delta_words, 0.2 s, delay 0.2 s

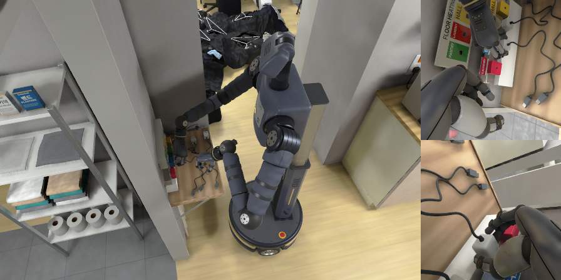R -257 1283 910, -44 90 -7, 34 10 -94, 35, tips 22 24 124, 23 76 125, 7 73 125, -10 43 56, -22 42 51. L -103 1180 768, -21 93 -31, 82 0 -57, 15, tips 15 -26 125, 15 -68 125, 6 -44 74, -10 -40 66, -21 -39 60. Base. Camera 1385, -5 78 63, 100 6 0

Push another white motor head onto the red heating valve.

R right 0 tipaway 0 open 7t494494500i500499500m500502500r500498507l500498507 L right 0 open 1t500500500i500500500m500500500r500500500l500500500
